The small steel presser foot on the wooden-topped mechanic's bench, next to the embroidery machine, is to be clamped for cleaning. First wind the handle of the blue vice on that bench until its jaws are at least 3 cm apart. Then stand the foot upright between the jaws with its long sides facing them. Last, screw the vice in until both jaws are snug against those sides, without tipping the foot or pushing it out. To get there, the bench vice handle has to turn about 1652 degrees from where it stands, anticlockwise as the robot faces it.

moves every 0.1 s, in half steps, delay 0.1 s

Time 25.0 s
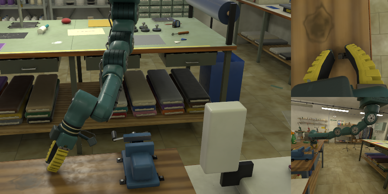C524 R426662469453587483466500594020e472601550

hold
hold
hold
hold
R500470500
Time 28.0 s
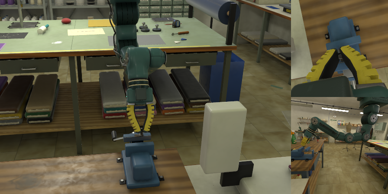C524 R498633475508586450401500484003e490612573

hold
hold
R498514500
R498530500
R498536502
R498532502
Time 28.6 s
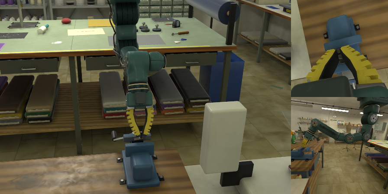C524 R498637475508586450401500485003e490613574

R500524500
R500514500
R500506500
R500502500e500490500
Re500492500
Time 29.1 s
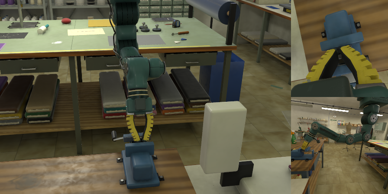C524 R498642475508586450401500485003e490615575

hold
R500500500500500500529
hold
hold
R500500500
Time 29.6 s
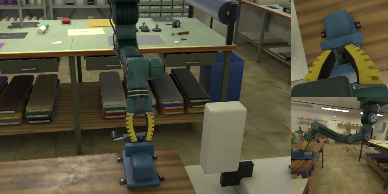C524 R498642475508586450401500485028e490614576

hold
hold
R500496500
R499472504
R495448511
R482450529496500499500
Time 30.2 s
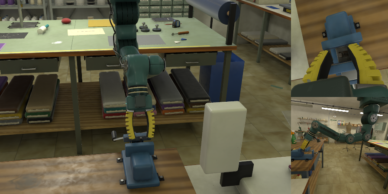C524 R497638476508586450401500485036e490613575

R465468551490500499500
R447492572484500498500
R440508579481500497500
R437516584479500497500
R439516581479500497500
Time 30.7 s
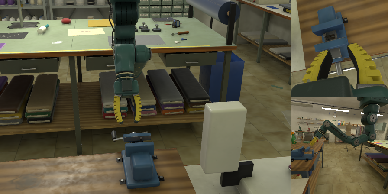C524 R485633492509579439401500485036e484620591

R443530572479500497500
R451546557481500497500
R470564532486500498500
R487574508490500499500
R497576494492500499500
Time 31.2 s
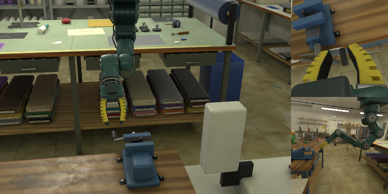C524 R473645507512568427401500484036e478628618

R501572492492500499500
R501546496
hold
hold
hold
R500500500500500500464
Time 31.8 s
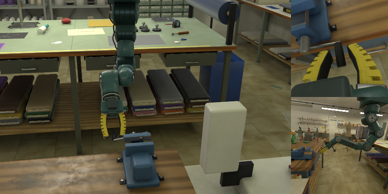C524 R473657506512564424401500484036e478631623

hold
hold
hold
hold
hold
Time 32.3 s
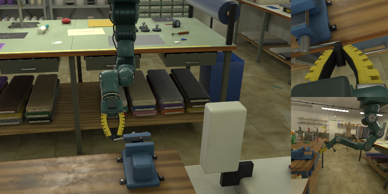C524 R473657506512564424401500484013e478631623

R502504498
R510524499
R522548501
R549568505
R574566508
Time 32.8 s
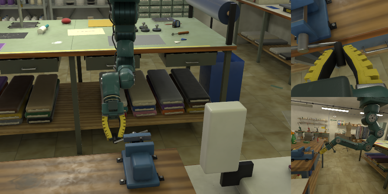C524 R475661506512564424401500485013e478632624

R595540513
R609512515
R607474513
R594442511
R570412506
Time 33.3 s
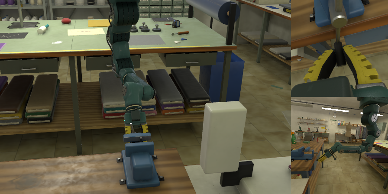C524 R497670510511565425401500485013e475634626

R538396501
R503388494
R468396488
R435414485
R410436480
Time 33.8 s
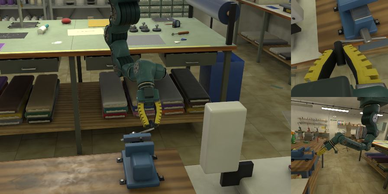C524 R506645511513565425401501484013e476631622

R396472480
R390504479
R401542484
R417570485
R444594492
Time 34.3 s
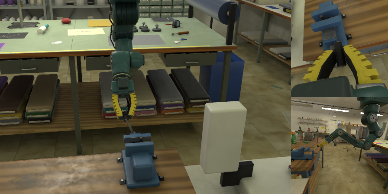C524 R481639507513564424401501484014e478629621

R475606497
R512612502
R546602508
R577580514
R597550517
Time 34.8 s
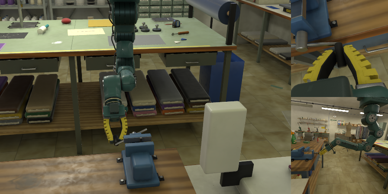C524 R477664506512564424401500485013e478633625

R607512517
R609480515
R592442511
R574416508
R539398503
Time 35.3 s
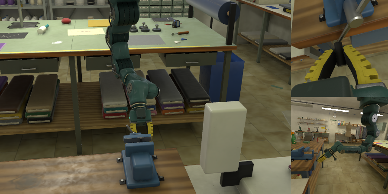C524 R502667510512565425401500485012e475634625

R506390497
R468396490
R440410486
R411438482
R397466482
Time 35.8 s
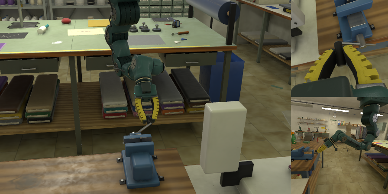C524 R502641511513564425401501484012e477630621

R390504481
R403532483
R438530490
R475516495
hold
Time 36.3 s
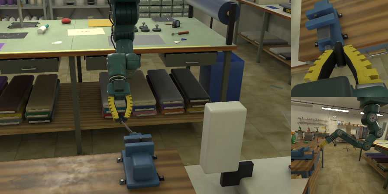C524 R479640507513564424401501484013e478630620

R496502499
R494508499
R475540495
R461578493
R477604497
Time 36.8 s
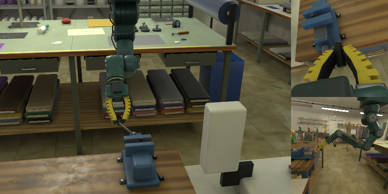C524 R477643506512563423401500485013e478630621

R508610503
R546598508
R573584514
R595550517
R607518517
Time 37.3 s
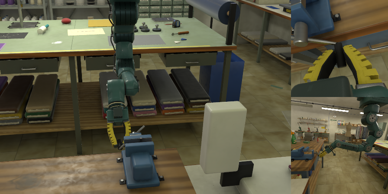C524 R480668506512564424401500485013e477634625

R607482515
R597446513500500500500
R574416508
R545398504
R508390497
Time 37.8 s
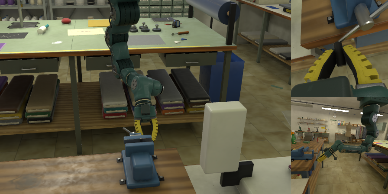C524 R505663511512565425401501485013e475634624

R473394492
R440410486
R415432482
R399468482
R390498481
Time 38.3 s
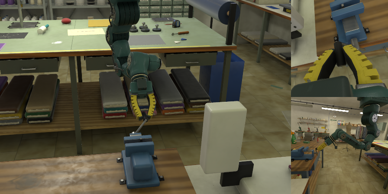C524 R498638510513564425401502485014e477630621

R399536482
R413566486
R440592490
R471604496
R506610501
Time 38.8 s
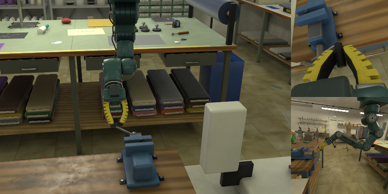C524 R475647506512563424401501485014e478631621

R540604509
R573584514
R595558517
R605518518
R609486515
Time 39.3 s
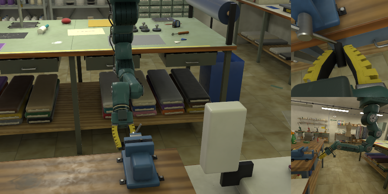C524 R485670507511564424401500486014e476635626

R595448513
R578420509
R545400504
R512390498
R475394491
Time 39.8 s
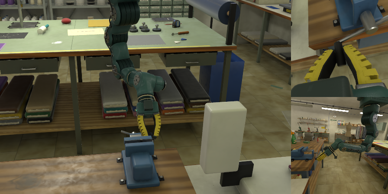C524 R507658511512565425401501485013e475634623

R444410488
R415432484
R402460481
R409488484
R429506486
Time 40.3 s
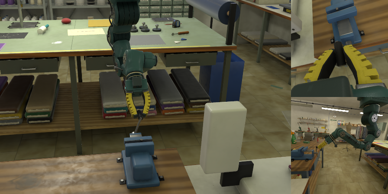C524 R493636509512564424401501485013e478631620

R461508493
R481506497
hold
hold
R494502497
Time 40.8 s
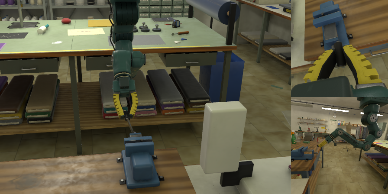C524 R485637508512564424401501485013e478630620

R492502497
R490504497
R487506496
R483506496
R483508496
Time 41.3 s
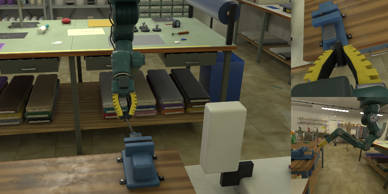C524 R484638507512564424401501485013e478631620

R483508496
R483510496
R483510496
R481512497
R479514495
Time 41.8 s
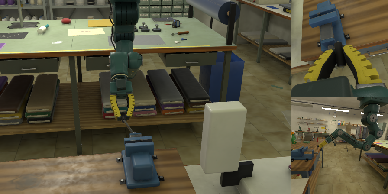C524 R482638507513564424401501485013e478631620

R477516495
R496498499500500502500
hold
hold
hold
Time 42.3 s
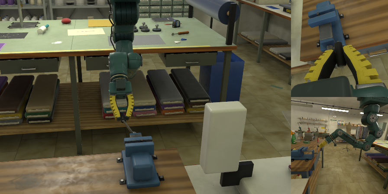C524 R481639507512564424401501485012e478631620

hold
hold
R498500498
hold
hold
hold
R500500500
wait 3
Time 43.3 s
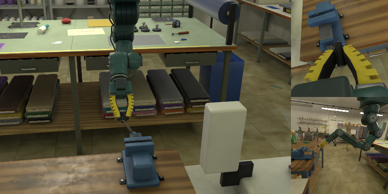C524 R481639507512564424401501485012e478631620

R500500498500500500540
R498500498500500500540
R498498500502500502540
R498500502502500502540
R500500500500500500540
R498500500500500500540
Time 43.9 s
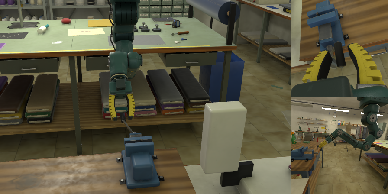C524 R481638507512564424401500485045e478631620

R500500500500500500533
hold
hold
hold
hold
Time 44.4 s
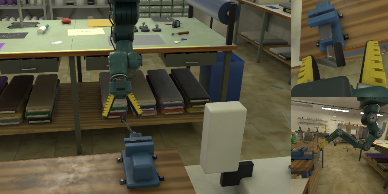C524 R481638507512564424401500485092e478631620

R498500502
R499500506
R497500519
R495498533
R492484558
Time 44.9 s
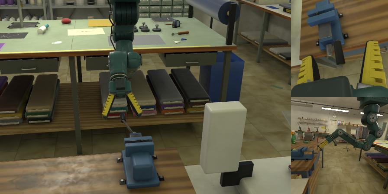C524 R481638509512564424401500485092e478631622

R489468578
R488460588
R488462587
R492474556
R497490521
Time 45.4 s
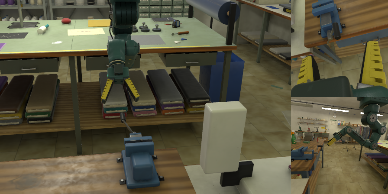C524 R478631529512564424401500485092e475627640

hold
hold
hold
hold
hold
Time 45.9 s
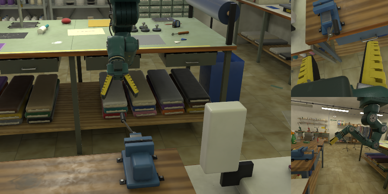C524 R477629532512564424401500485092e474626642

hold
hold
hold
hold
hold
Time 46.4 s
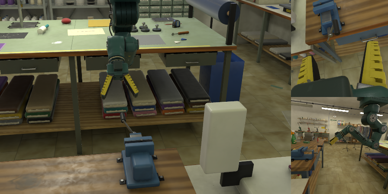C524 R477629531512564424401500485092e474626642

hold
hold
hold
hold
hold
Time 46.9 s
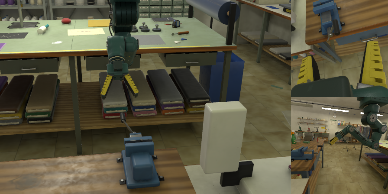C524 R477629531512564424401500485092e474626642

done
